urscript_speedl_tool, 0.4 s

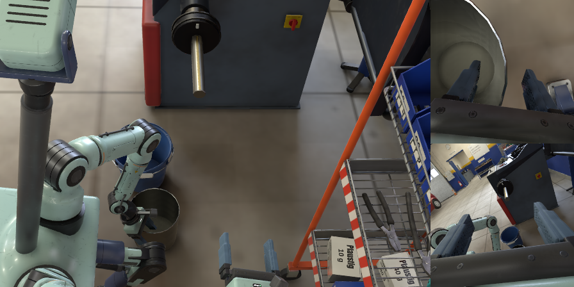R 147 1082 516, -5 7 100, 95 31 3, 94. L -109 1845 898, 44 89 -11, -25 0 -97, 66. Camera 2014, 6 81 58, 100 -7 0

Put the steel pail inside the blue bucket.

speedl(in_tool([0.000, 0.000, 0.000, 0.00, 0.00, 0.00]), a=5) # right
rq_move(0) # right
speedl(in_tool([0.002, -0.002, -0.004, 0.00, 0.00, 0.00]), a=5) # left
rq_move(255) # left
